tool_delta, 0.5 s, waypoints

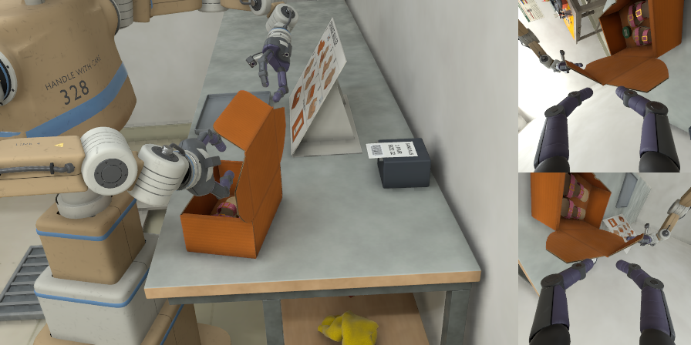R -101 465 864, 31 41 86, -20 -85 48, 34, tips 0 -25 146, 0 25 147. L -11 464 1192, -16 41 -90, 42 85 31, 34, tips 0 25 146, 0 -26 146. Base. Camera 726, -4 49 87, 100 8 0

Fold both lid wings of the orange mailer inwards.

R488460483530530441501t500500500i500500500 L488540483470530559499i500500500 B500500500
